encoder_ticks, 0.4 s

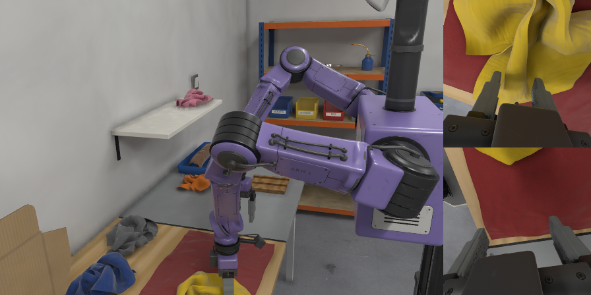R joints 124 13 38 105 -44 -54 -13, 459 -80 162, 0 0 -100, 100 -1 0, 91. L joints 108 9 32 101 -64 -40 101, 434 97 37, 0 0 -100, 30 -95 0, 47. Torso joints 835. Base. Camera 183 918 732, 28 -90 -32, -96 -29 -3
3455,2198,2486,3238,1546,1435,1904,91,3282,2150,2409,3200,1322,1597,3201,47,835,0,0,2048

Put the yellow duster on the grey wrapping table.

3455,2198,2486,3238,1546,1435,1904,91,3282,2151,2408,3200,1323,1598,3201,41,835,0,0,2048
